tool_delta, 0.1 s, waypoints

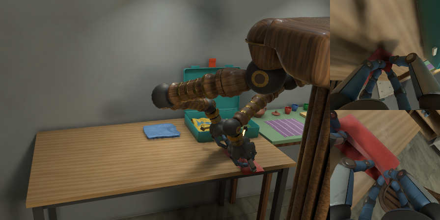R 438 829 1402, 44 84 32, 33 18 -93, 78, tips 0 -55 179, 9 -1 178, 0 43 179, -10 -1 178. L 387 829 1591, 51 86 6, -26 9 96, 40, tips 0 30 179, 10 0 178, 1 -29 180, -10 -1 178. Base. Camera 872, 1 37 93, 100 -3 0

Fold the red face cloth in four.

R484502505498507499501i493501497m500500500r507501496 L513501504496493501499i493500496m499502499r505501498 B500500500
